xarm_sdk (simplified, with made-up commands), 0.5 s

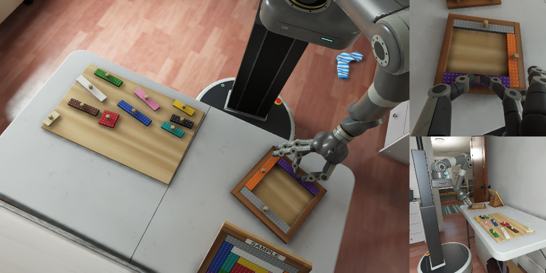R 445 183 49, 50 -31 -81, -45 -89 6, 10, tips 0 -18 176, 30 111 168, 0 15 178, -30 111 167. Camera 880 -147 1015, -43 -2 -90, -26 96 10
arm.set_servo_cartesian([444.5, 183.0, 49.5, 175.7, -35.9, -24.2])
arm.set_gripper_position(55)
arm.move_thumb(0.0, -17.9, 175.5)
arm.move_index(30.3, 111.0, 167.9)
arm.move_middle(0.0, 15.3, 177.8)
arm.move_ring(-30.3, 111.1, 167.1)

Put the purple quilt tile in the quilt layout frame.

arm.set_servo_cartesian([444.4, 182.9, 46.0, 176.8, -36.1, -24.7])
arm.set_gripper_position(0)
arm.move_thumb(0.0, -15.9, 174.9)
arm.move_index(30.3, 110.9, 167.9)
arm.move_middle(0.0, 12.0, 177.0)
arm.move_ring(-30.3, 110.8, 167.3)
